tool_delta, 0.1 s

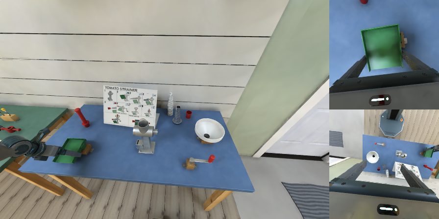R 128 -42 367, 0 100 0, -100 0 9, 128. L -575 652 356, 8 93 37, 100 -6 -8, 128. Base. Camera 689, 0 64 77, 100 0 0

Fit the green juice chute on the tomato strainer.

R500500500 L500499501500500500500 B500500500
